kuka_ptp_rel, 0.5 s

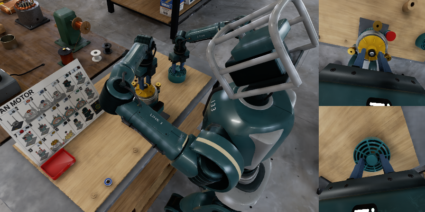R joints 99 55 -123 80 -80 65 -137, 506 -393 79, 1 0 -100, -38 -92 0, 46. L joints 112 7 -104 81 -67 83 -111, 460 -28 264, 1 0 -100, -2 -100 0, 35. Torso joints 415. Base. Camera -4 547 979, 36 -54 -76, -81 -58 3

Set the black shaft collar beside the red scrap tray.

R: PTP_REL {A1 3.42, A2 1.31, A3 1.13, A4 1.66, A5 0.15, A6 4.07, A7 0.26}
L: PTP_REL {A1 -0.15, A2 -0.06, A3 -0.06, A4 -0.07, A5 -0.10, A6 -0.09, A7 -0.01}
